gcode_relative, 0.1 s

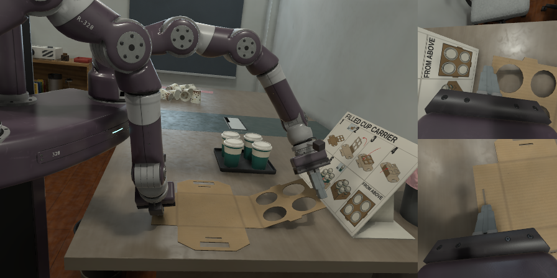R 189 218 20, -17 61 -77, 89 43 14, 0. L 596 412 92, 52 -26 -81, -82 -41 -40, 0. Base. Camera 549 -488 493, -31 90 -31, 93 35 10

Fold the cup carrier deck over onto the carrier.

T2 G91 G1 X-9.4 Y-4.9 Z16.6 A-1.5 B2.9 C-0.2 S0.0
